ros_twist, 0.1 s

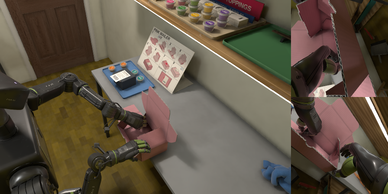R 462 -116 875, 62 -14 -77, 78 12 61, 66, tips 14 7 124, 19 92 125, 4 84 125, -13 85 121, -28 85 110. L 571 69 821, 63 26 -73, -39 92 0, 0, tips 11 -38 124, 19 -51 125, 3 -50 125, -13 -49 122, -29 -49 109. Base. Camera 188 -631 1775, 37 63 -68, 87 -50 0

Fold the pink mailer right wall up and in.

right_twist: {linear: {x: 0.004, y: 0.000, z: 0.008}, angular: {x: -0.06, y: -0.04, z: -0.01}}
right_gripper: {position: 0.061}
right_thumb: {thumb_x: -0.002, thumb_y: 0.072, thumb_z: 0.000}
right_index: {index_x: 0.000, index_y: 0.075, index_z: 0.000}
right_middle: {middle_x: 0.010, middle_y: 0.013, middle_z: 0.000}
right_ring: {ring_x: 0.000, ring_y: 0.000, ring_z: 0.000}
right_little: {little_x: 0.001, little_y: 0.019, little_z: -0.008}
left_twist: {linear: {x: 0.000, y: -0.003, z: 0.000}, angular: {x: 0.00, y: 0.00, z: 0.00}}
left_gripper: {position: 0.000}
left_thumb: {thumb_x: 0.000, thumb_y: 0.000, thumb_z: 0.000}
left_index: {index_x: 0.000, index_y: 0.000, index_z: 0.000}
left_middle: {middle_x: 0.000, middle_y: 0.000, middle_z: 0.000}
left_ring: {ring_x: 0.000, ring_y: 0.000, ring_z: 0.000}
left_little: {little_x: 0.000, little_y: 0.000, little_z: 0.000}
cmd_vel: {linear: {x: 0.000, y: 0.000}, angular: {z: 0.00}}
